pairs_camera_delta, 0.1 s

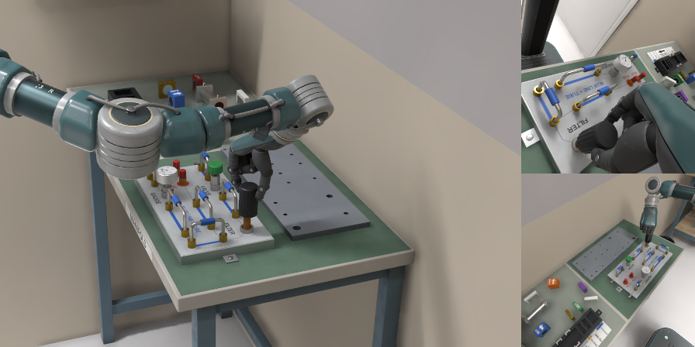R -21 29 1587, -4 90 44, -79 -30 53, 18, tips 15 23 124, 15 67 125, 6 45 62, -10 43 56, -22 42 51. Base. Camera 840, 2 -89 -45

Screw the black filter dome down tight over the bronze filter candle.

position x=-1 y=+5 z=+3 grip=-15 thumb thumb_x=+1 thumb_y=+11 thumb_z=-2 index index_x=+1 index_y=-11 index_z=-3 middle middle_x=+0 middle_y=+0 middle_z=+0 ring ring_x=+0 ring_y=+0 ring_z=+0 little little_x=+0 little_y=+0 little_z=+0 | base forward=+0 left=+0 turn_left=+0.0
